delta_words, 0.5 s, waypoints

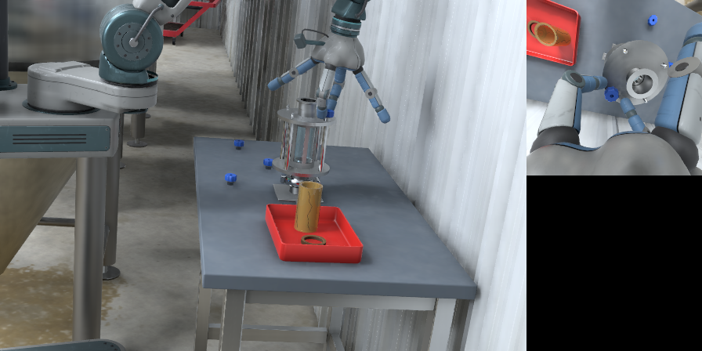R 169 369 1617, -10 99 4, 35 0 94, 39, tips 0 -29 157, 124 0 138, 0 29 157, -124 0 138. Camera 577, 3 31 95, 100 -10 0

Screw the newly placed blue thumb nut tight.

R right 3 near 3 ccw 5 close 7t500506501i500500500m500496501r500500500
